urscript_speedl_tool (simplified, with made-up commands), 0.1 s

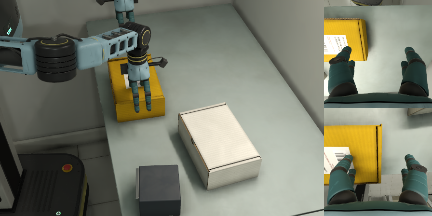R -81 900 1034, 0 100 -4, 20 -4 -98, 112, tips 19 -62 132, 19 66 131, -19 66 131, -19 -64 132. L -138 820 1315, -1 100 5, -19 -5 98, 112, tips 19 66 131, 19 -65 131, -19 -65 132, -19 66 131. Base. Camera 1003, -1 68 73, 100 1 0

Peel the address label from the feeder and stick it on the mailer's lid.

right: speedl(in_tool([0.001, 0.113, -0.158, 0.00, 0.00, 0.00]), a=5)
right: rq_move(0)
right: set_thumb([0.002, -0.019, -0.003])
right: set_index([0.000, 0.000, 0.000])
right: set_middle([0.000, 0.000, 0.000])
right: set_ring([0.000, -0.023, -0.004])
left: speedl(in_tool([0.000, 0.006, -0.002, 0.00, 0.00, 0.00]), a=5)
left: rq_move(0)
left: set_thumb([0.000, 0.000, 0.000])
left: set_index([0.000, 0.000, 0.000])
left: set_middle([0.000, 0.000, 0.000])
left: set_ring([0.000, 0.000, 0.000])
set_base([0.000, 0.000, 0.00])
